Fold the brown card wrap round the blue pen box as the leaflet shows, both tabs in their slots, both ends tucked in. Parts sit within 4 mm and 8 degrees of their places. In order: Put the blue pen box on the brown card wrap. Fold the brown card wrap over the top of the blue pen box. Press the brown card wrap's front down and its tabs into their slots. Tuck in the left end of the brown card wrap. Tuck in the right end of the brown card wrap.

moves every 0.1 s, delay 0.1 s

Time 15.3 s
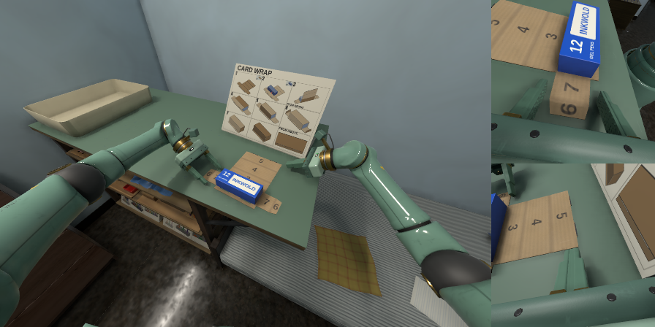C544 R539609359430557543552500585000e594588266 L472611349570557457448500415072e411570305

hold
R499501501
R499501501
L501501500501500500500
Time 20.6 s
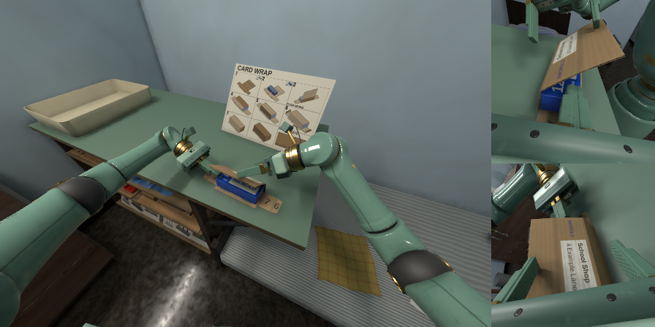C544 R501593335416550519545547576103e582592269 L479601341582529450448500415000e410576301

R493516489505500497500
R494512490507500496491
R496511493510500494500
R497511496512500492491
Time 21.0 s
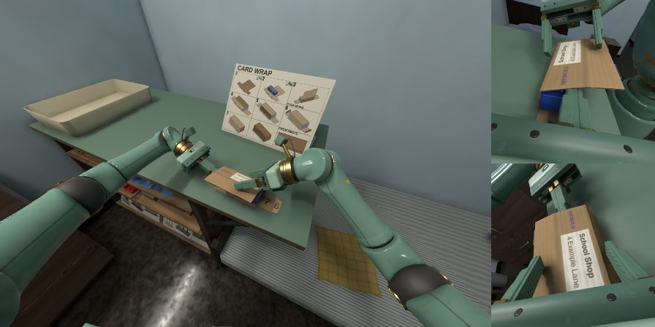C544 R499599331418552523547539579089e582597264 L479601341582530450448500415000e410576301

R499510499512500492500
R500509500512500493490
R501508502511500493492
R501507502510500493496
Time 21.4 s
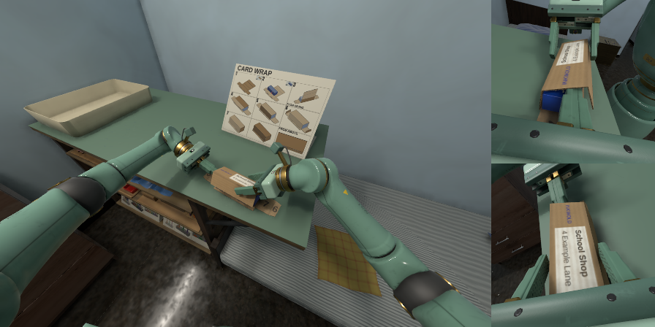C544 R498602331423555532551522583070e584598262 L479601341582529450448500415000e410576301

R501505503510500493495 L499501500
R500504502510499494492 L498498500
R500502501507499496500 L495497502
R500501499504500497500 L491497505
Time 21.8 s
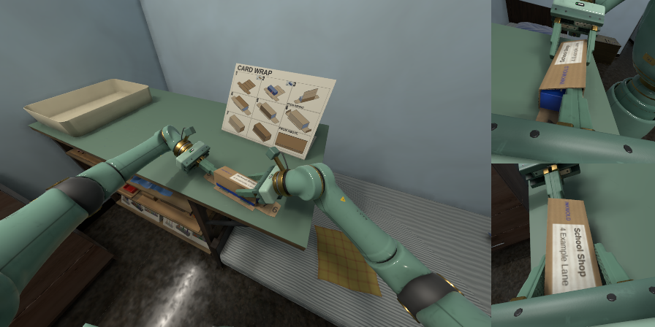C544 R499604331428557540552505585061e585599261 L478601341581530450448500415000e409576300

R500503498 L486497507501500502500
R500504498 L485496507503500504500
R499505498 L488491506505500508500
R499506498500500500505 L493484503507500511500
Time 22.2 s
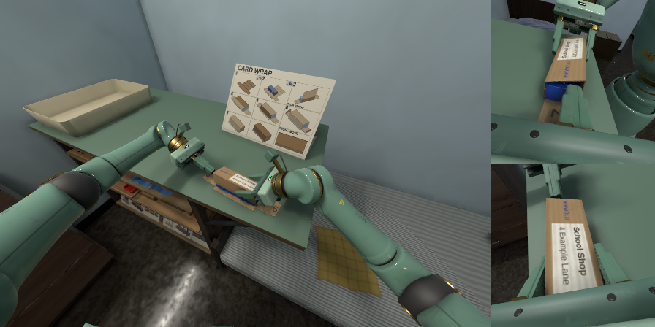C544 R499605331430557542552501585060e585599260 L474600343580534451448500415000e408573301

R499507498 L502480497507500512500
R500505499500500500495 L510480493507500511500
R500504499 L516487490506500509500
R500505499 L519495488504500507500
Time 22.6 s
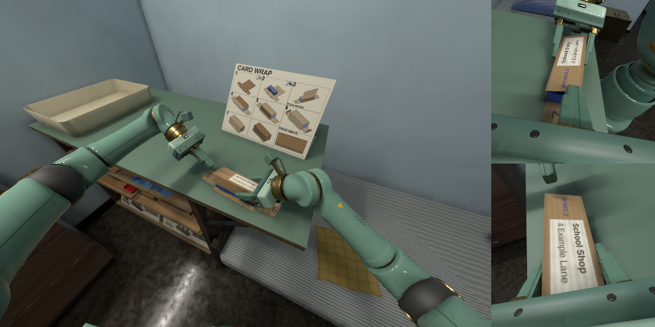C544 R498607331430557543552500585060e585600259 L474592343574551455448500415000e403567302

L517504489502500504500
R500503499 L514509491
L508512494
R500501499499499500504 L503511497
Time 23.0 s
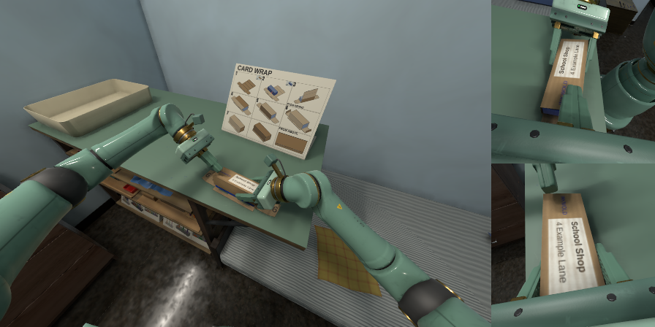C544 R498608331430557543552500585060e585600258 L481593339570558457448500415000e404569301

L500510499
R500499500500500500497 L500508500
L500508500
R500499500500500500497 L500507500
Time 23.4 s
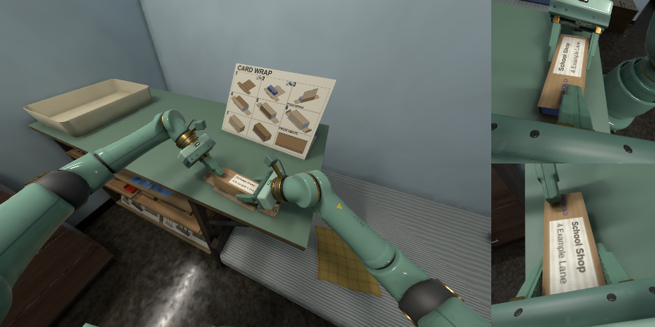C544 R498609330430557542552501585062e585600258 L482598338570557457448500415000e404571300

hold
hold
R500498499500500500504 L500502499
L500499499
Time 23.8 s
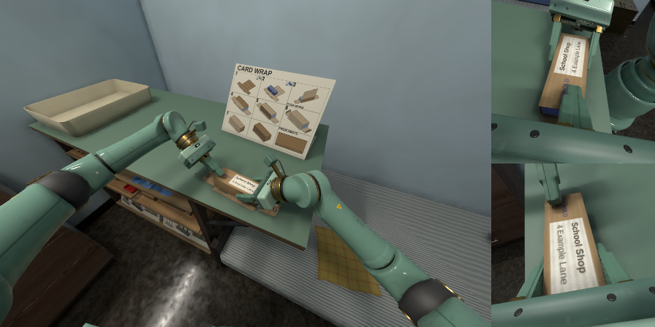C544 R498609331430557542552500585063e585600258 L482598338570557457448500415000e404571301

R500498499 L499496498
R500498499499500500497
R499498499500500500495 L499498498
R499499499500500500500 L499499498
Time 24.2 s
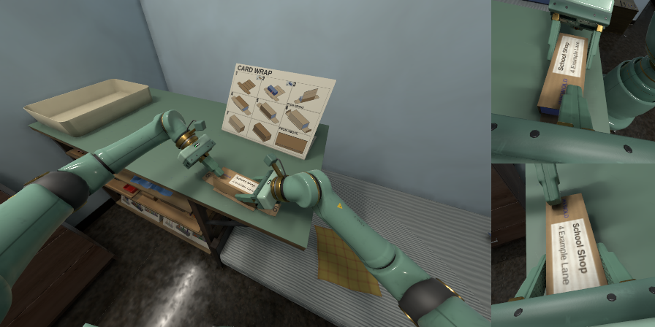C544 R498608330430557542552501586064e585600259 L481598338570557457448500415000e404571300

L499500498
R500500499 L500501499
R500501499 L500502499
L500503499
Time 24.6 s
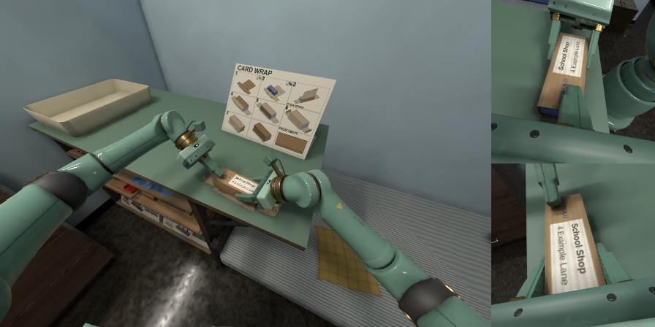C544 R498608330430557542552501586062e585600259 L481598337570557457448500415000e403571300

R500501499500500500503 L500504499
hold
L500504500
hold
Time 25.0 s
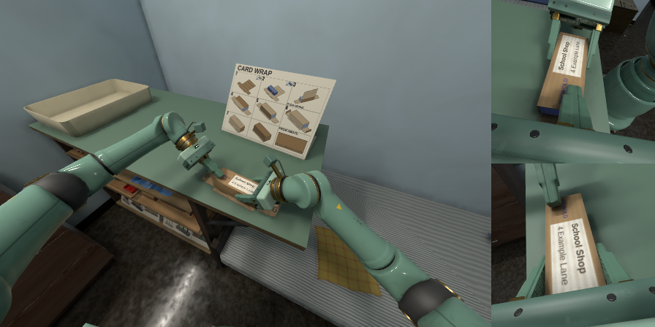C544 R498608330430557542552500586062e585600258 L481599337570557457448500415000e403571300

R500500499500500500503
R500500500
R500500500500500500497
hold
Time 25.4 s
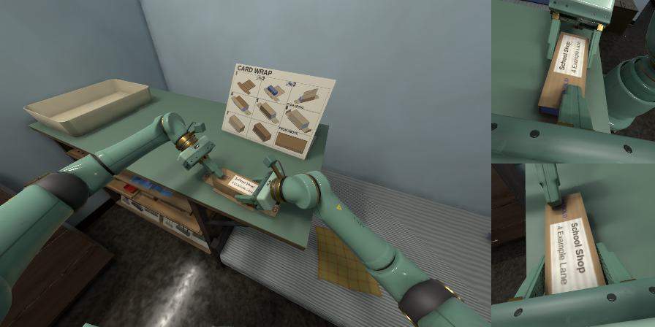C544 R498609330430557542552500585063e585600258 L481599337570557457448500415000e404571300

hold
L496498502500499501500
R500499500500500500495 L491495506498497502500
L486492510494493506500
L483493513489488510500
